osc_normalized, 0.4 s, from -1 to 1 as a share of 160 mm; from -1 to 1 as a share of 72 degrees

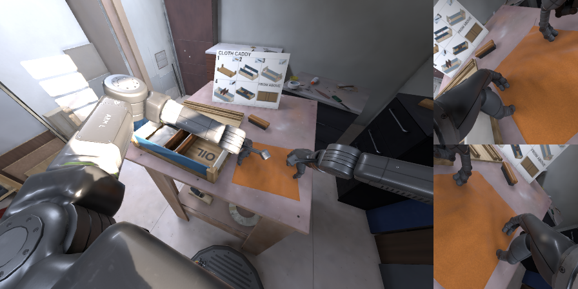R 502 -93 15, -1 -1 -100, 92 38 -1, 44, tips 15 17 124, 23 76 125, 6 76 125, -10 40 66, -22 39 59. L 472 106 15, -1 0 -100, -100 10 1, 44, tips 15 -17 125, 24 -76 125, 6 -76 125, -10 -40 66, -21 -39 59. Base. Head 26 45. Camera 83 35 512, 61 31 -73, 43 -90 -2

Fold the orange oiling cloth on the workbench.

[-0.002, 0.003, -0.011, 0.000, 0.000, 0.000, 0.22, 0.000, 0.023, 0.000, 0.000, -0.032, 0.000, 0.000, -0.033, -0.001, 0.000, 0.000, 0.000, 0.000, 0.000, 0.000, -0.002, 0.001, -0.006, 0.000, 0.000, 0.000, 0.24, 0.004, -0.036, -0.001, 0.000, 0.033, -0.001, 0.000, 0.030, -0.001, 0.000, 0.000, 0.000, 0.000, 0.000, 0.000, 0.000, 0.000, 0.000, 0.000, 0.000]
